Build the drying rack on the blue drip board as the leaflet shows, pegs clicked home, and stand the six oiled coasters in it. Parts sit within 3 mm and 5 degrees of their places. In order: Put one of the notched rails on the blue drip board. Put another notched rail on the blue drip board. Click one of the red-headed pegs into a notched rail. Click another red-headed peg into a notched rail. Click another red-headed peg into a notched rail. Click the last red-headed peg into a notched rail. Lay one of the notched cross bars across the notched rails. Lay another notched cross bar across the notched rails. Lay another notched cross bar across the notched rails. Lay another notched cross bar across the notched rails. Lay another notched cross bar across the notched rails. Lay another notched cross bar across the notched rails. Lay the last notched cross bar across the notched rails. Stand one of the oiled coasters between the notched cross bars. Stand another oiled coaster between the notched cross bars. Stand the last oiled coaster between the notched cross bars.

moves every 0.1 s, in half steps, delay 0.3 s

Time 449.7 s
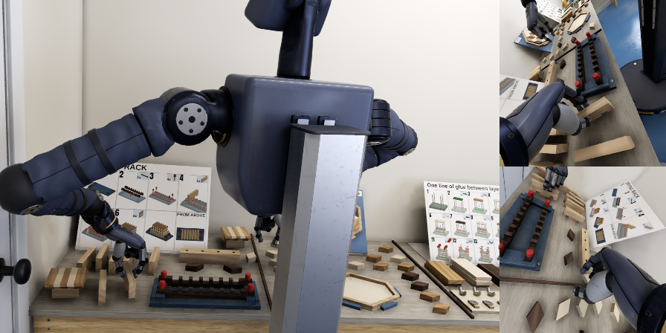C513 R528627576500600500404500529015t515526624i515568626m506543573r490540564l479539559e620545590 L435640529500600499408500460012t515468623i524441625m506441625r490460563l479461557e405564449

R512494526 L592448514500526500500t501485496r500500497l500500498
R506496508 L596474488500512500500
R502498500 L584508464
L566536452t501485495r500499498l500499498
L538544460
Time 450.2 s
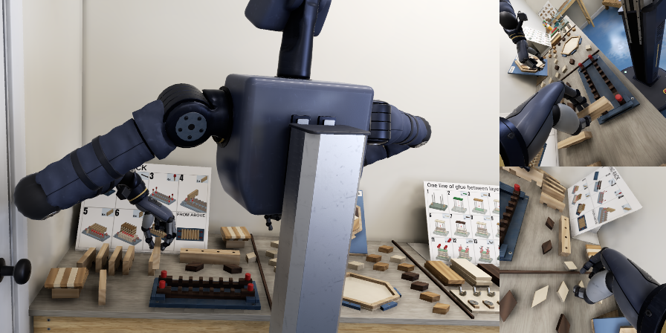C513 R534624591500600500408500538015t515526624i515568626m506543574r490540566l479539559e628537586 L453624539500600500401500486012t515468624i523441625m507441625r490460559l479460554e406572464

L516538476
L506524490r499499499l500499499
L502510498
hold
Lr500498499
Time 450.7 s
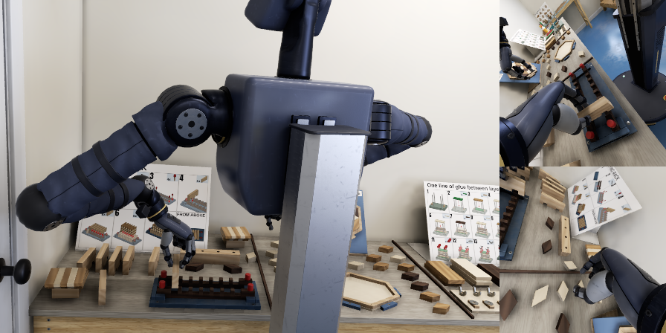C513 R535623590500600500408500538015t515526624i515568626m506543574r490540566l479539559e628537586 L466633530500600500401500486012t515468624i523441625m507441625r490459557l478459552e410576459

hold
hold
L500506500498504500500
L498512500498506500500
L500518500498504500500
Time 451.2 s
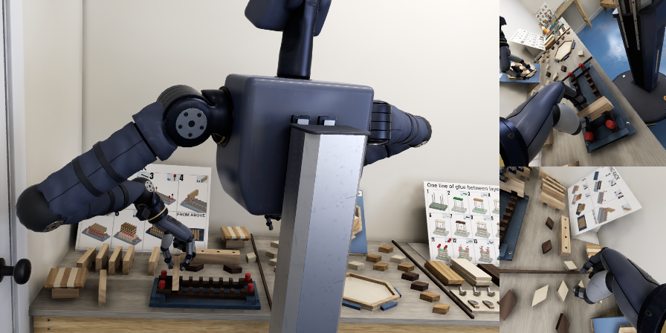C513 R535623590500600500408500538015t515526624i515568626m506543574r490540566l479539559e628537586 L466634530500600500401500486012t515468624i523441625m507441625r490457556l478458551e410576459

L500520500
L500516500
L500510498
L500504500
L500504502
